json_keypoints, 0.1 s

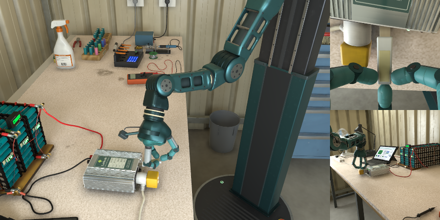R 562 -33 65, -11 9 -99, -95 -32 8, 15, tips 0 -19 137, 15 9 137, -9 5 135. Camera 1026 478 687, -58 -61 -53, -73 69 0
{"arm": {"points": [574.9, -44.2, 183.5, 578.1, -27.4, 63.4, 545.1, -38.4, 66.0], "thumb": [0.0, -18.9, 136.9], "index": [15.5, 8.9, 136.8], "middle": [-9.1, 5.2, 134.5]}}

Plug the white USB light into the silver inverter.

{"arm": {"points": [575.4, -45.2, 182.4, 571.6, -30.7, 62.9, 552.6, -37.0, 64.4], "thumb": [0.0, -8.9, 129.9], "index": [4.5, -0.1, 126.8], "middle": [-4.2, 2.3, 131.4]}}
